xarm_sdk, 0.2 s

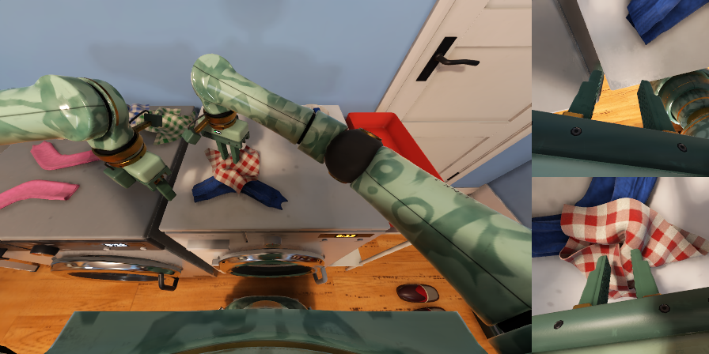R 507 100 920, -1 1 -100, 41 91 0, 26. L 382 242 944, -1 -1 -100, -47 -88 2, 44. Base. Head 0 54. Camera 167 0 1295, 58 0 -81, 0 -100 0
right.set_servo_cartesian([506.7, 100.5, 920.3, 179.8, -0.6, 155.6])
right.set_gripper_position(199)
left.set_servo_cartesian([382.0, 241.9, 943.9, 179.1, 0.0, -28.2])
left.set_gripper_position(342)
base.move(0.0, 0.0, 0.0)
head.move(0.0, 54.3)

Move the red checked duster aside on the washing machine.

right.set_servo_cartesian([504.2, 101.7, 906.8, 179.8, -0.6, 155.6])
left.set_servo_cartesian([381.8, 241.8, 943.6, 179.1, 0.0, -28.2])
base.move(0.1, 0.0, 0.0)
